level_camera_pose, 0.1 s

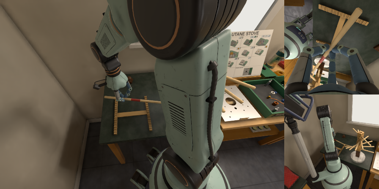R -93 485 373, 16 98 -10, 14 8 99, 5, tips 0 -15 146, 5 6 142, -6 6 143. Base. Head -52 51. Camera 682, 0 78 63, 100 0 0
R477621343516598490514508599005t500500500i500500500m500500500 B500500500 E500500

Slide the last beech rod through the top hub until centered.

R483611347516598489517508598000t500516492i489490492m511490490
